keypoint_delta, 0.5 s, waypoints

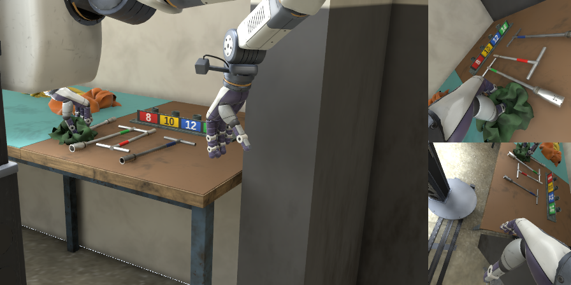R 43 337 1055, 25 92 -29, -56 39 73, 96, tips 15 -12 123, 21 106 124, 4 106 125, -13 107 122, -28 104 102. L -379 415 1424, 0 100 0, -84 0 -55, 3, tips 17 -41 123, 21 -60 126, 4 -60 125, -13 -54 122, -28 -55 109. Camera 439, 1 29 96, 100 -3 0

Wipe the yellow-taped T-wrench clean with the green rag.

R499500501501499499501499499t500500500r500500500 L520503492503500502496500497t500483493i499516494m500505498r500501499
